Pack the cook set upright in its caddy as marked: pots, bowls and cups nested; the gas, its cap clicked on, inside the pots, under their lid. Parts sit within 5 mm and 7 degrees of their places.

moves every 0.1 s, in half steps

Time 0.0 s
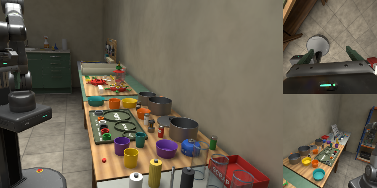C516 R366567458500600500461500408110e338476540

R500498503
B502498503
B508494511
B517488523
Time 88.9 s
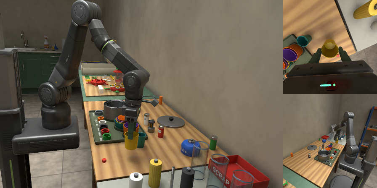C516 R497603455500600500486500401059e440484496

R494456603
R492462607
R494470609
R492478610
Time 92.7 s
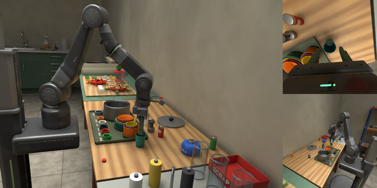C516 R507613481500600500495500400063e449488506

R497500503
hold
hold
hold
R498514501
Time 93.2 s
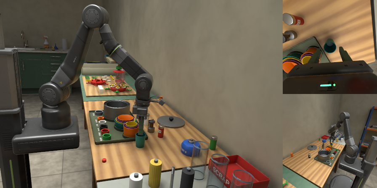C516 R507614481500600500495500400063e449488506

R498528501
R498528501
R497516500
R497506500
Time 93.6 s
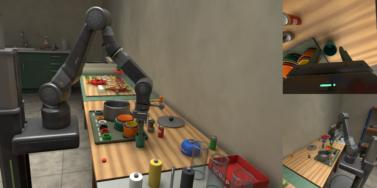C516 R507619481500600500495500400063e452490505

hold
hold
R498498501499500498482
hold
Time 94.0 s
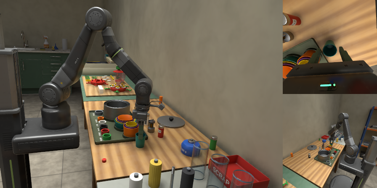C516 R508619481500600500495500400063e452490506

R496500501500500500500
hold
hold
R498500501
R498500501500500500496
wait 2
R498478501
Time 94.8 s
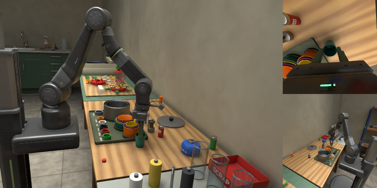C516 R507619481500600500495500400048e452490506

R497454503
R494426508
R487408519
R477408538
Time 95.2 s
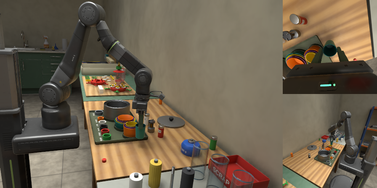C516 R506605483500600500495500400048e442484508

R468424557
R461450574
R456474580
R463500567
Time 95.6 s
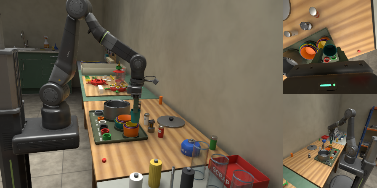C516 R499593498500600499495499400048e427478514

R474516546
R487518525
R495512510
R498506501
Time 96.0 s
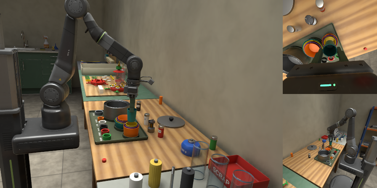C516 R495597504500600500495500400048e426478516

hold
hold
R500516500
R500536500
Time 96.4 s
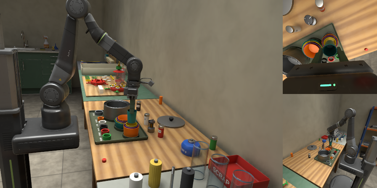C516 R495599504500600500495500400048e427478516

R500552500
R498558501
R498554501
R497546500
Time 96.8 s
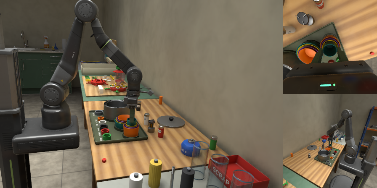C516 R495611504500600500495500400048e436481517

R497530500
R499516498500500500510
hold
R498500501
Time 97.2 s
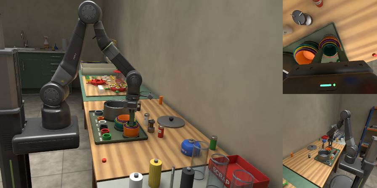C516 R496615504500600500495500400051e440483517

hold
hold
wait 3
R496480495
R492462488
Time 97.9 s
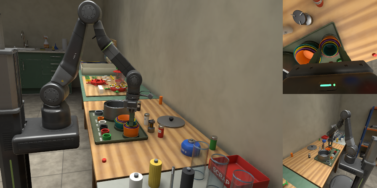C516 R495613504500600500495500400058e439482517

R480462459
R467474428500500500475
R460492408
R456506400
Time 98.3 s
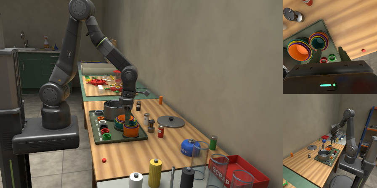C516 R489608490500600500495500400058e432480511

R455518399
R455524399
R453530400
R455534402
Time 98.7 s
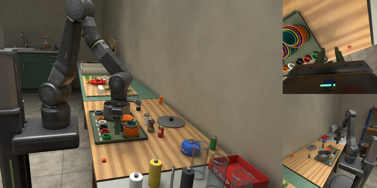C516 R480613468500600501495501400033e433481501

R457542405
R461546409
R468546427
R477540449
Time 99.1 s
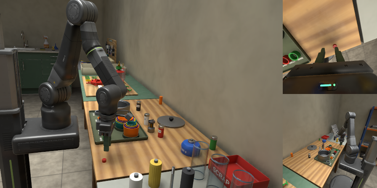C516 R472622450500600501495501400033e439486488

R488530474
R495518491
R497508500
hold
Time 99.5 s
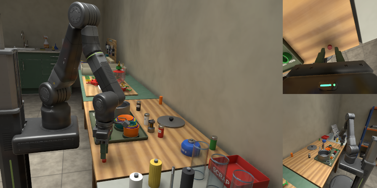C516 R470627446500600500495500400033e442488484

hold
hold
R498510501
R498522501
R501524502
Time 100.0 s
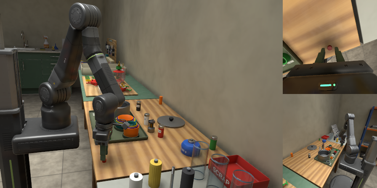C516 R470629446500600500495500400033e443490482

R500520503
R498514501
R498508501
R498504501
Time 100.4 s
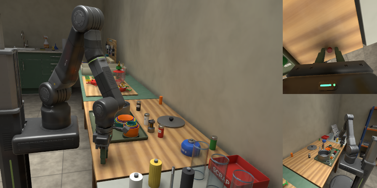C516 R470633446500600500495500400033e446492481

hold
hold
R498498501500500500467
hold
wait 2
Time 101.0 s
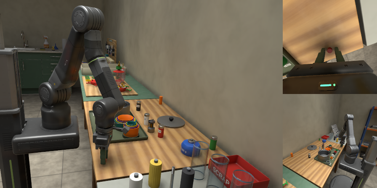C516 R470633446500600500495500400025e446492481

hold
hold
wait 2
R507480505
R521460509
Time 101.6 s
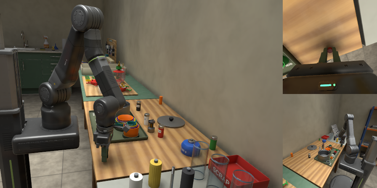C516 R471630446500600500495500400017e445491482

R548450516
R576452524
R594458529
R600464530
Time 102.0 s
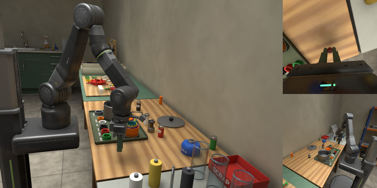C516 R488620451499600500495500400017e445489489

R600470530
R600472530
R598476531
R600478533
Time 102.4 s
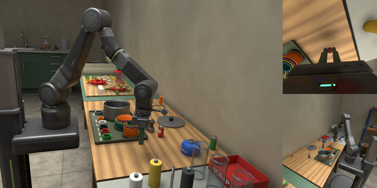C516 R510615457499600500495500400017e453492493

R601480531
R601480531
R601482531
R601486531
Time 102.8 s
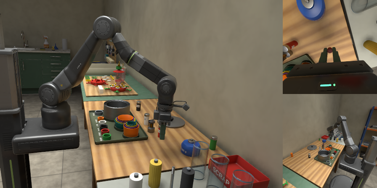C516 R530611463499600500495500400017e463499497

R601488531
R601490531
R601494531
R598500531
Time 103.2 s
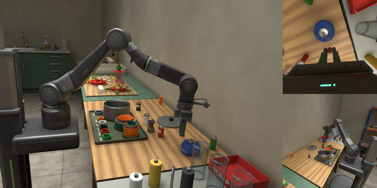C516 R556610470499600500495500400017e476510500

R579506524
R555510518
R529510509
R512510505
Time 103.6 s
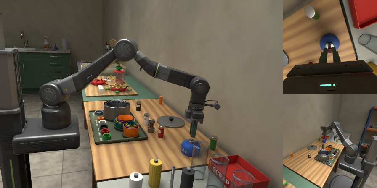C516 R567612473499600500495500400017e484521501

hold
hold
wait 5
R496498501
hold
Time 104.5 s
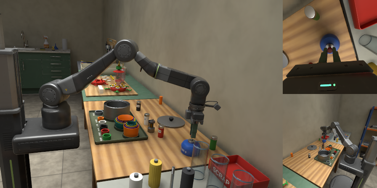C516 R567613474500600500495500400017e485522501

hold
hold
R497506503
R497516503
R497518503
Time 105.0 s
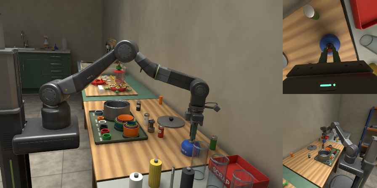C516 R567615474500600500495500400017e485522501

R498516501
R498514501
R497512500
R497516500
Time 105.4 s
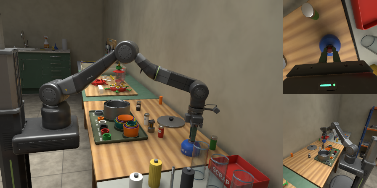C516 R567617474500600500495500400017e486523501

R498522501
hold
R498520501
R498512501
R498502501
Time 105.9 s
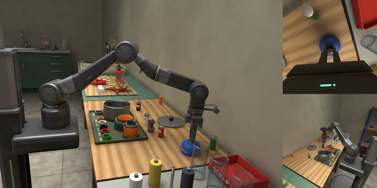C516 R567617474500600500495500400017e486524501

R498492501
R498484501
hold
R496488501
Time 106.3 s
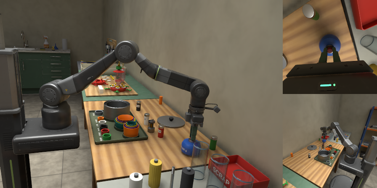C516 R567616474500600500495500400017e485523501

hold
hold
hold
R498504501
R498510501500500500530
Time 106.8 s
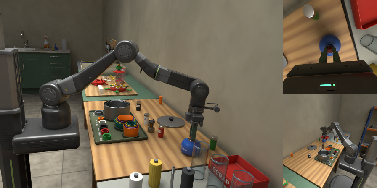C516 R567616474500600500495500400017e485523501

hold
hold
R496496501
hold
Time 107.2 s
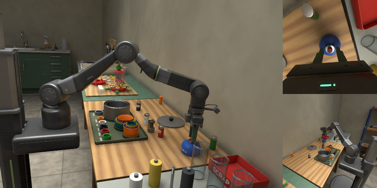C516 R567617474500600500495500400047e486523501

hold
R498500501
R498508501
R498514501
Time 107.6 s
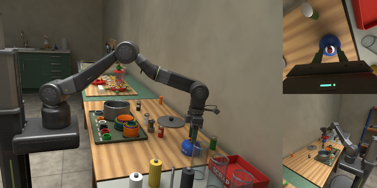C516 R567618474500600500495500400047e486524501

hold
hold
R496498501499500498460
R497498500499500498460
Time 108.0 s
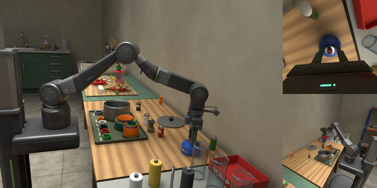C516 R567619474500600500495500400047e486524501

R498498501500500500460
R498498501500500500466
hold
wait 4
R495474504
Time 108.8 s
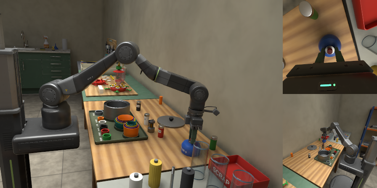C516 R567619474500600500495500400032e486524501

R489450509
R470428526
R450422546
R436428561
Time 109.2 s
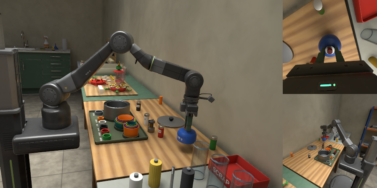C516 R560604481500600500495500400032e479513505

R427444566
R423456570
R423460572
R421466574
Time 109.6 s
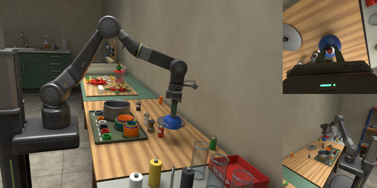C516 R544595496500600500495500400032e464498512

R419470575
R418476576
R418478576
R418480576
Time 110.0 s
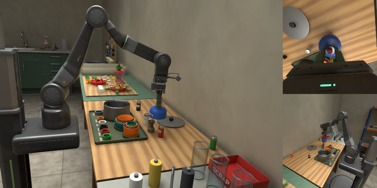C516 R529591510500600499495499400032e448487519

R418482576
R418486576
R418488576
R418490576
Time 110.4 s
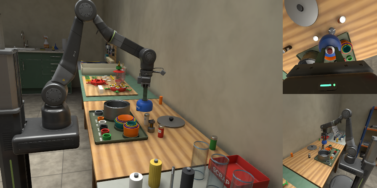C516 R509588529500600499495499400032e433480524

R418492576
R417494575
R419496575
R419498575
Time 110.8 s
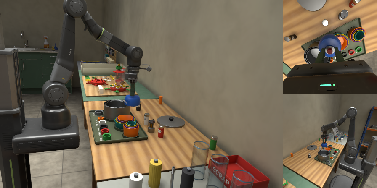C516 R494588544500600499495499400032e419476526

R418500576
R418504576
R423510572
R436514561
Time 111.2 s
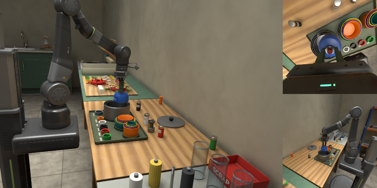C516 R474589562500600499495499400032e410475527

R453516543
R474514525
R488510510
hold
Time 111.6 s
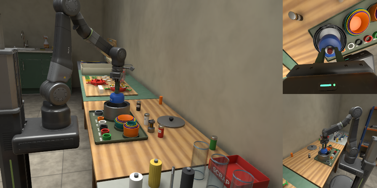C516 R469592567500600500495500400032e409475528

R500500500
hold
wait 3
R500500497
R502500496
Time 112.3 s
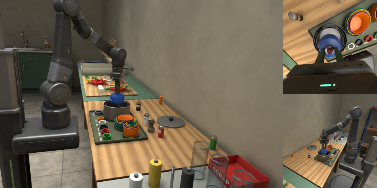C516 R469593567500600500495500400032e409475529

hold
hold
hold
R497512500
R497530500
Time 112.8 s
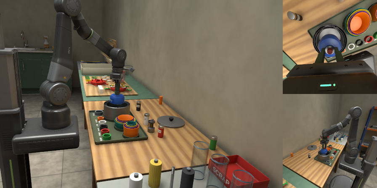C516 R469595567500600500495500400032e410475529

R499544498
R499552498
R499558498
R499558498
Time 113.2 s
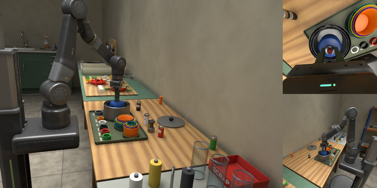C516 R469607567500600500495500400032e416477536

R499550498
R499536498
R499522498
R499512498500500500510
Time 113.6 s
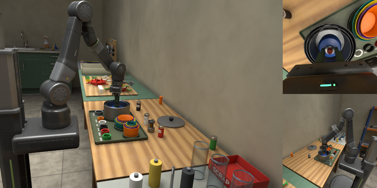C516 R469614567500600500495500400032e422480541

R499504498
hold
hold
hold
hold
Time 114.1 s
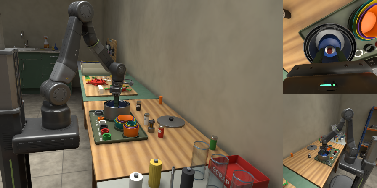C516 R469615567500600500495500400042e422480542

R499480498
R502458499
R513450497502498499500
R533456495500496500503
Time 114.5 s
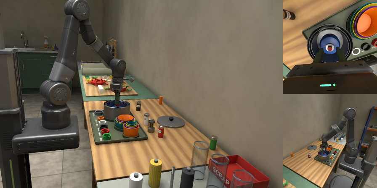C516 R470608566500600500496500400042e419478537

R564470495500492500500
R591484492500490500500
R603494490500488500500
R604502489500488500500
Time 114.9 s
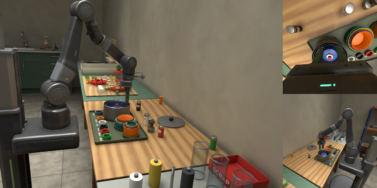C516 R488603565500600500503500400045e427481538

R603508490500488500500
R603512490499488498500
R601514489499488498500
R600516490500488497500
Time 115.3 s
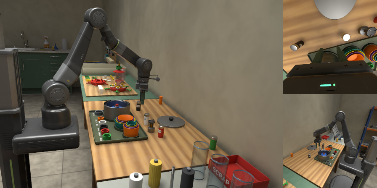C516 R511606563499600500512500401045e443488542

R600518490502488499500
R600520490500488500500
R600524490499488498500
R598526491500490497500
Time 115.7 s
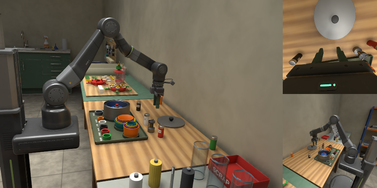C516 R533611561499600500521500402045e459499544

R596530491502490499500
R590534491500490500500
R569534494499492498500
R544528496500494497500
